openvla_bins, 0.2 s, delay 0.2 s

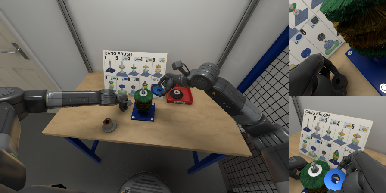R 74 -32 542, -56 59 57, -7 -73 68, 32, tips 15 14 125, 15 77 125, 6 45 63, -10 42 56, -22 42 51. L -131 69 703, 0 69 73, -26 70 -66, 18, tips 16 -25 124, 16 -70 125, 7 -45 63, -10 -42 56, -22 -42 51. Base. Head 7 46. Camera 576, 0 -68 -73

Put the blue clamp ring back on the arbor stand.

104 122 128 127 125 125 44 128 128 128 128 128 128 128 128 128 128 128 128 128 128 128 128 128 128 128 128 128 6 128 128 128 128 128 128 128 128 128 128 128 128 128 128 128 128 128 128 128 128
